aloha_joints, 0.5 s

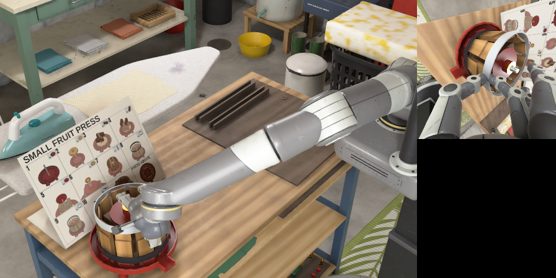R joints -97 73 -41 57 -15 72 72, 360 659 189, 55 -18 -82, 79 -20 58, 0, tips 0 -11 174, 30 95 177, 0 9 179, -30 94 176. Torso joints 931. Base. Camera -523 1233 1266, 59 -53 -61, -67 -74 0
[-1.687, 1.276, -0.723, 0.986, -0.260, 1.260, 1.259, 0.00, 0.000, -0.011, 0.174, 0.030, 0.095, 0.177, 0.000, 0.009, 0.179, -0.030, 0.094, 0.176, 0.931, 0.000, 0.000, 0.000]

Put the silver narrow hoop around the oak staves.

[-1.679, 1.278, -0.713, 0.983, -0.251, 1.253, 1.256, 0.00, 0.000, 0.005, 0.167, 0.030, 0.096, 0.176, 0.000, -0.037, 0.142, -0.030, 0.094, 0.176, 0.931, 0.000, 0.000, 0.000]
